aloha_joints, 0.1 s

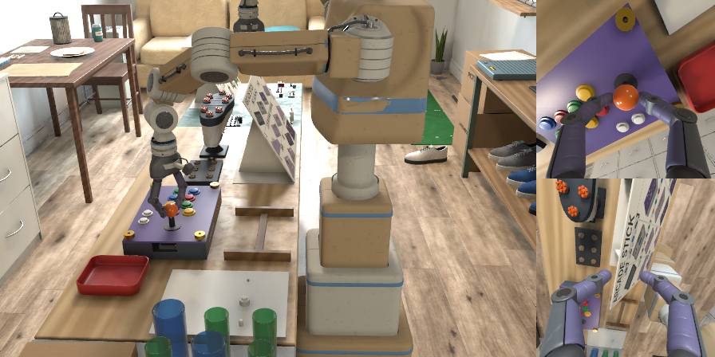R joints 141 48 -123 129 -75 29 -23, 301 -316 331, 0 0 -100, -99 -14 0, 38, tips 0 -27 146, 0 27 147. L joints 94 6 -127 65 -58 17 31, 466 174 107, 0 1 -100, 53 84 1, 29, tips 0 24 145, 0 -22 146. Torso joints 589. Base. Camera 157 1364 749, 5 -90 -43, -100 -5 -2
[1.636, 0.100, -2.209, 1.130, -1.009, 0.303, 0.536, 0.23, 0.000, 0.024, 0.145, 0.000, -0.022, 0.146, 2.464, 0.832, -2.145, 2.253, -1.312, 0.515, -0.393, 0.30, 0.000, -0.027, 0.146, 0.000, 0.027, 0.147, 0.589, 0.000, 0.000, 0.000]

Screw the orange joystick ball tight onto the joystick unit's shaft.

[1.640, 0.095, -2.230, 1.144, -0.986, 0.306, 0.087, 0.11, 0.000, 0.017, 0.144, 0.000, -0.015, 0.144, 2.464, 0.832, -2.146, 2.254, -1.312, 0.514, -0.393, 0.30, 0.000, -0.027, 0.146, 0.000, 0.027, 0.147, 0.590, 0.000, 0.000, -0.001]
